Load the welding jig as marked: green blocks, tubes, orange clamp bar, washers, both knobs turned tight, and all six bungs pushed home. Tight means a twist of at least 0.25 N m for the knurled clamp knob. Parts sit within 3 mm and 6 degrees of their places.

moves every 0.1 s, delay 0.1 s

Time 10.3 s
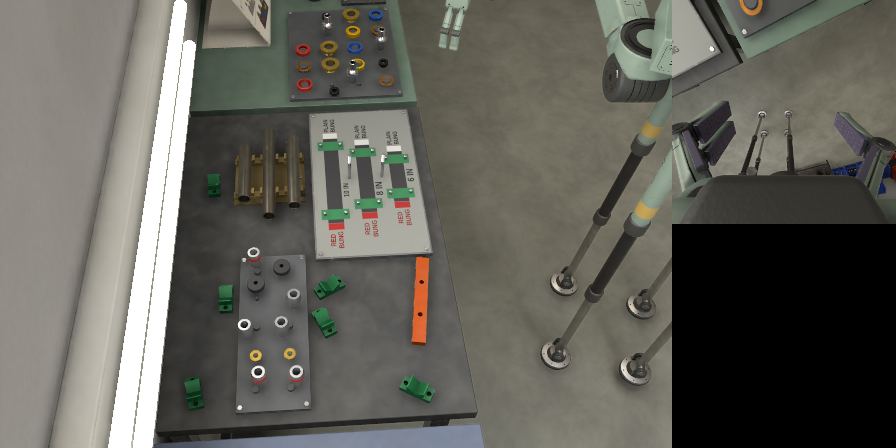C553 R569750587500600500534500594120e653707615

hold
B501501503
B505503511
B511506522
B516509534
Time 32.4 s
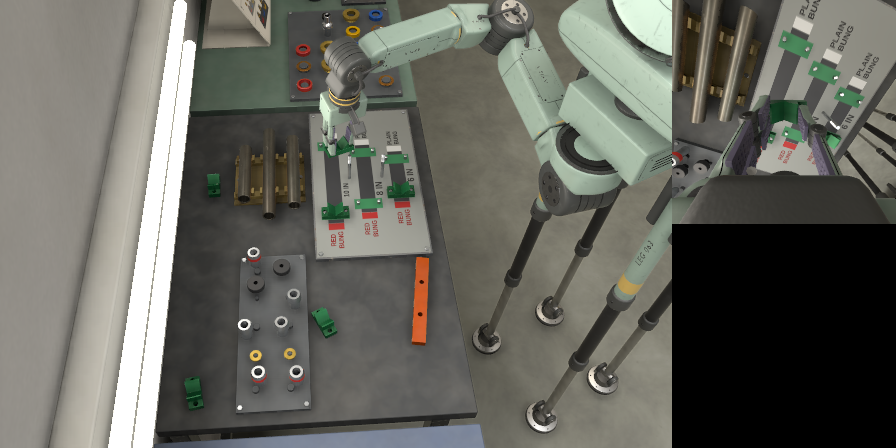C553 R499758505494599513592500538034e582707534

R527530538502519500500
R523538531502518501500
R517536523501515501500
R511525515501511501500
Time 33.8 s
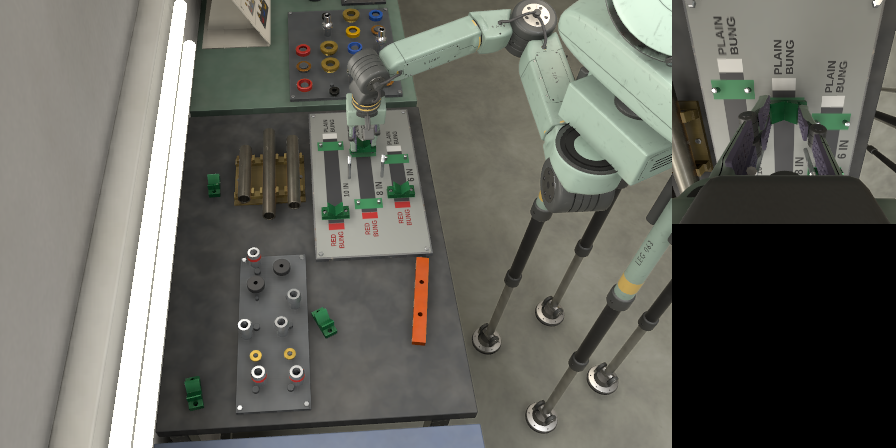C553 R511778523499598519600500505034e598714541

R500507500
hold
hold
R500500500500500500515
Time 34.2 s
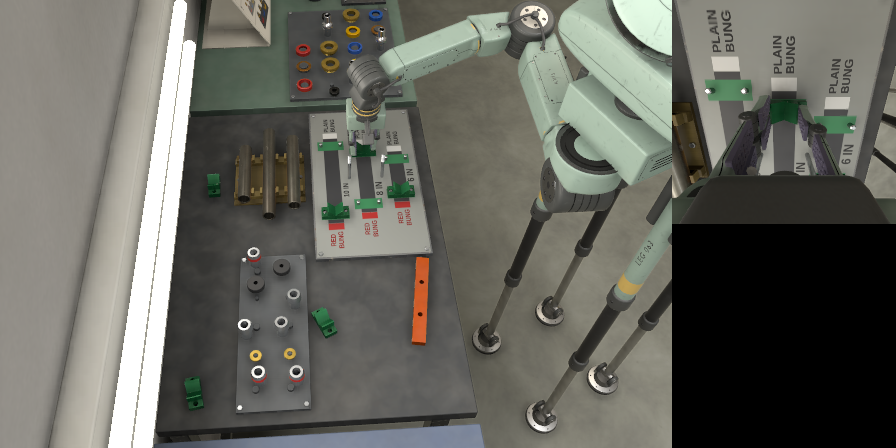C553 R511781523499598519600500505034e597715541

R500499500
R500498500
R500497500
R499493499
R498488499499501500500
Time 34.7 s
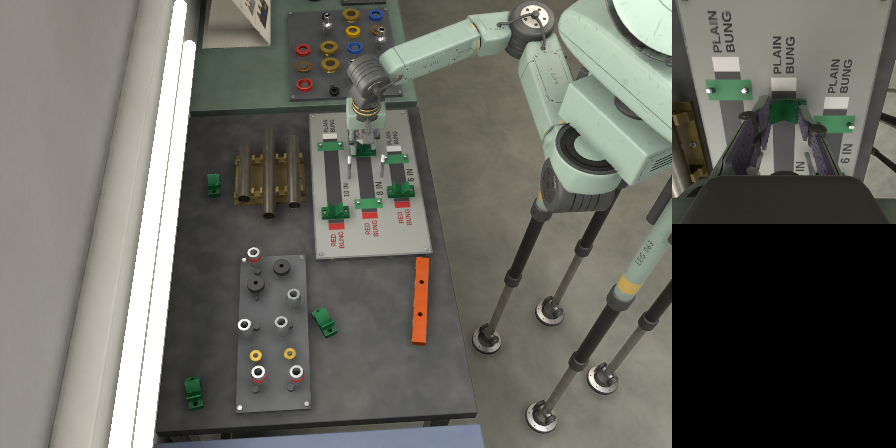C553 R511780523499598519600500505034e598714541

R491484497499505502500
R483485495498509505500
R474489493497513508500
R469493492496515509500
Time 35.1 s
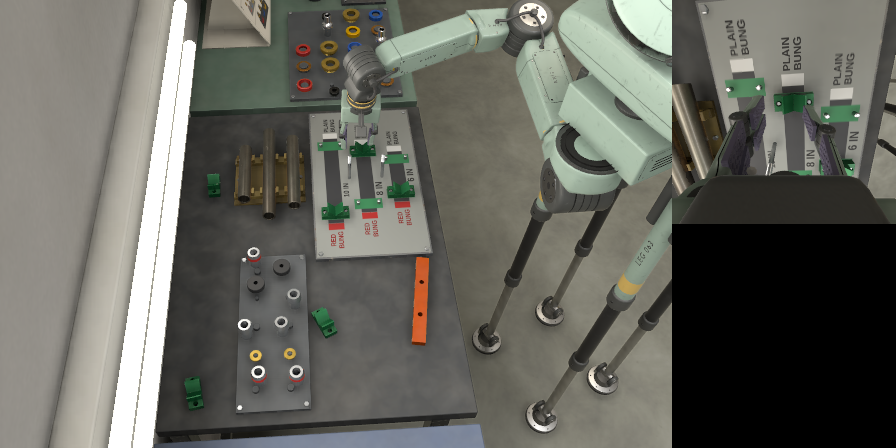C553 R505774521495599516600506494049e594713540

R466496491496516509500
R465497490495516509500
R465497491495517510500
R466497491495517510500
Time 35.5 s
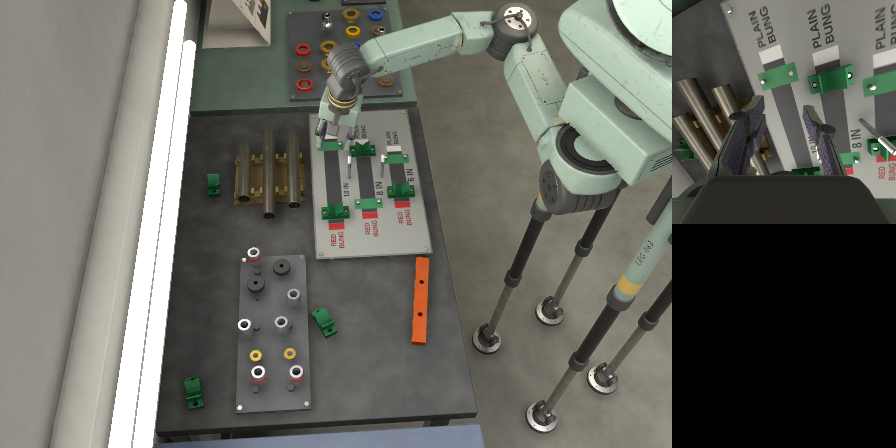C553 R493773517487598512595516473049e588714538

R466497491494516509500
R466498490493516509500
R466497491493516509500
R466497491493516509500
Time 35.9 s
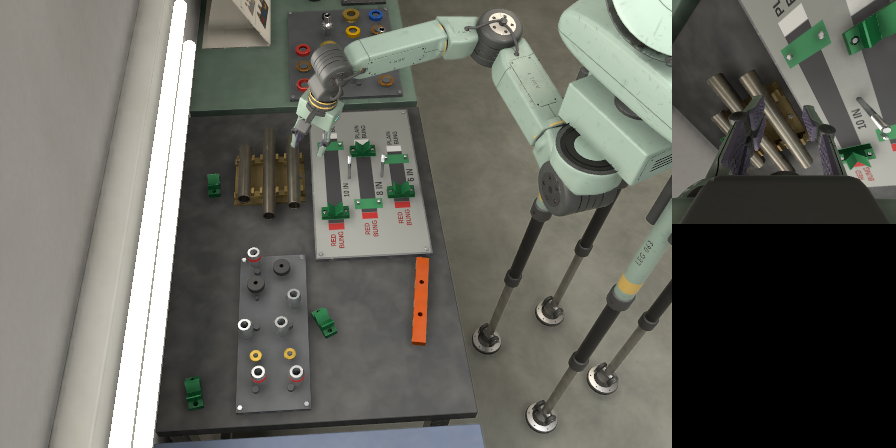C553 R477771513476597507581524447049e578717536

R466497491493516508500
R465499490492516508500
R466500490492516508500
R466500491491515508500
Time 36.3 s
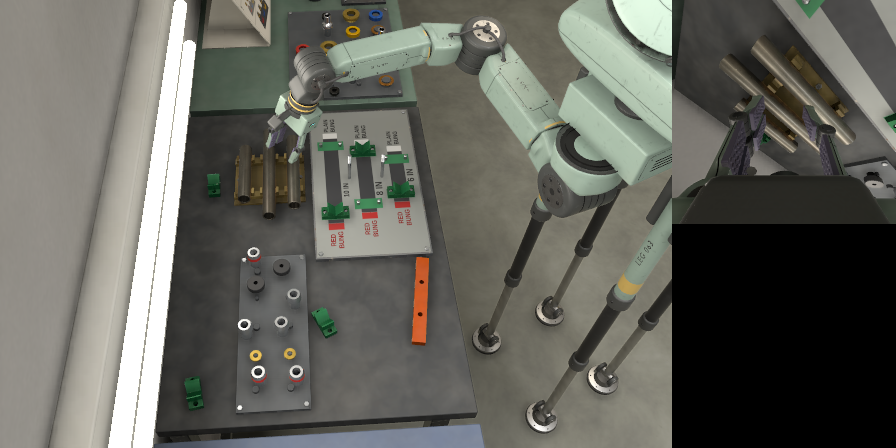C553 R463771509467594503564525428049e569719533

R466500491491515508500
R466501490490515508500
R467502490490515508500
R466501491490515508500
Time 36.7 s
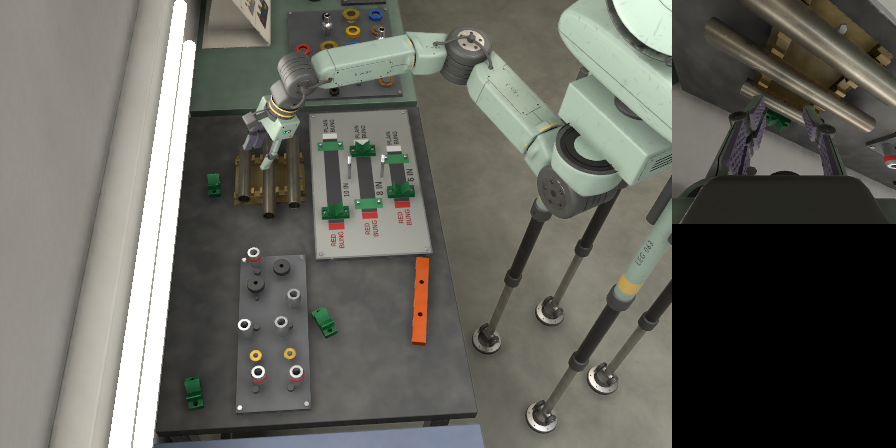C553 R449771505458591499544519413049e562723529

R466502491490515507500
R466504490489515507500
R468508491488515507500
R471512493489514507500
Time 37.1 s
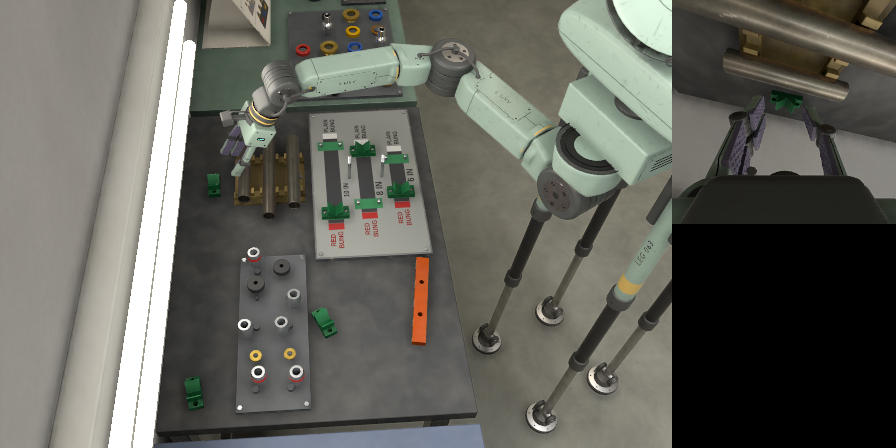C553 R435773501449586495523508403049e554728524

R478512494491511505500
R485510496494507504500
R493505498
R498502500499501501500
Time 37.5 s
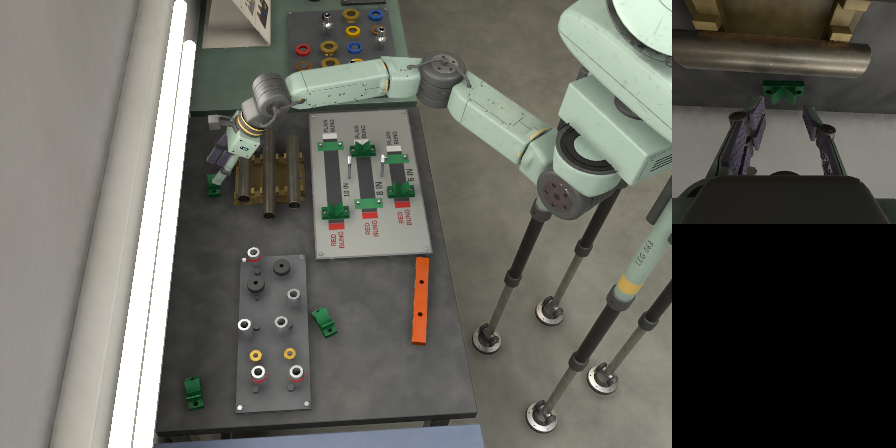C553 R428777499444582493512500401049e551732522

hold
hold
R500506500
R500513500
R500518501501500501500
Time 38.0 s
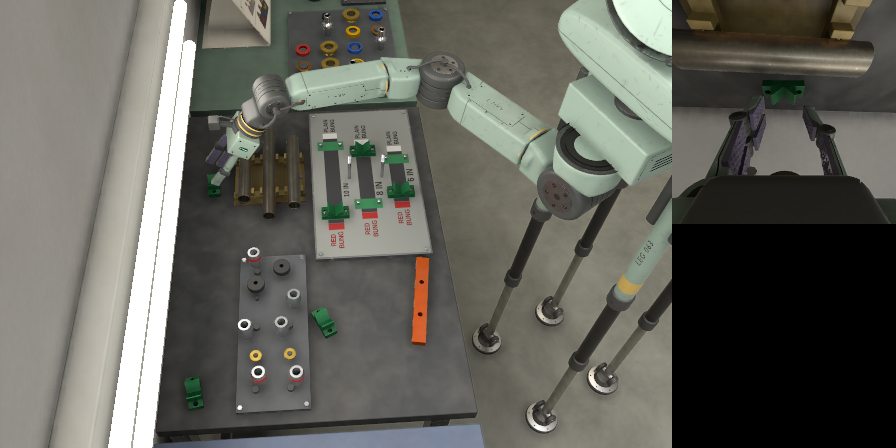C553 R428778499443582493512499401049e551733522

R500517501501500501460
R500511501500500501460
R500506499500500500460
R500502500500500500460
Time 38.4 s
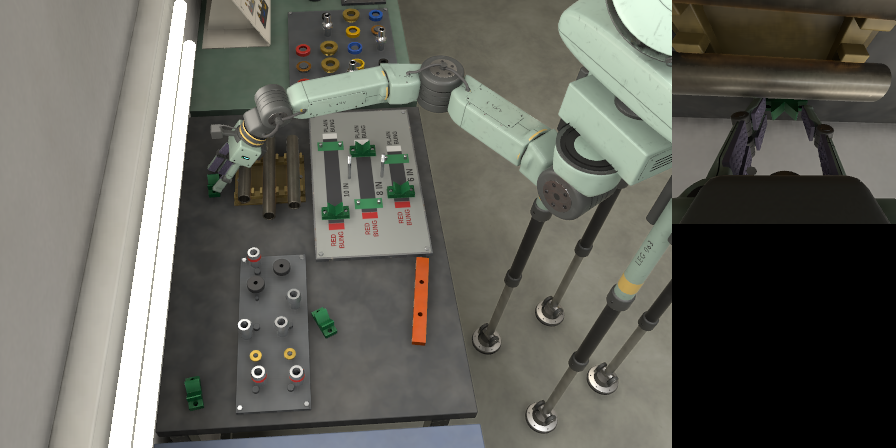C553 R428784500443582493512500401039e552736523

R500500499500500500465
hold
hold
R500495500500499499500
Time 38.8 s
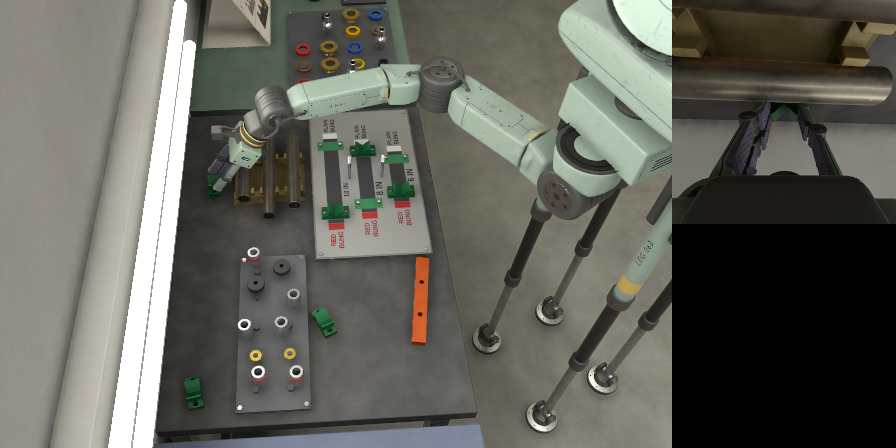C553 R428784500443582493512500401034e552736523

R502488501501497499500
R505478503502493498500
R510472505502488496500
R513469507503484495500
